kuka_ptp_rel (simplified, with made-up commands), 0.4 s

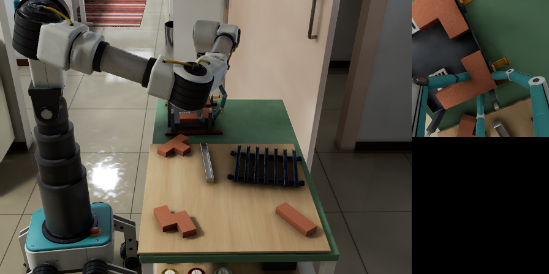R joints 77 23 -82 94 -106 91 -50, 496 22 53, 2 2 -100, 48 -88 -1, 41, tips 0 -26 198, 25 15 199, -22 13 198. Torso joints 311. Camera 264 -1342 840, 14 83 -53, 99 -16 2

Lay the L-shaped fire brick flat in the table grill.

PTP_REL {A1 -0.08, A2 0.03, A3 -0.06, A4 -0.03, A5 -0.07, A6 -0.11, A7 -0.04}
GRIP(26.1)
SET_thumb({thumb_x 0.0, thumb_y -2.5, thumb_z 1.2})
SET_index({index_x 4.0, index_y 1.8, index_z 2.9})
SET_middle({middle_x -3.5, middle_y 1.6, middle_z 2.0})
